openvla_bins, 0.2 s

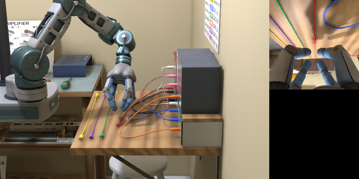R -59 58 1649, -10 94 -33, 59 -22 -78, 29, tips 0 -24 158, 24 0 157, 0 24 157, -24 0 157. Base. Camera 604, -2 -96 -29

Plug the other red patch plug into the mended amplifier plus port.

128 138 127 128 130 129 46 128 128 128 128 128 128 128 128 128 128 128 128 128 128 128
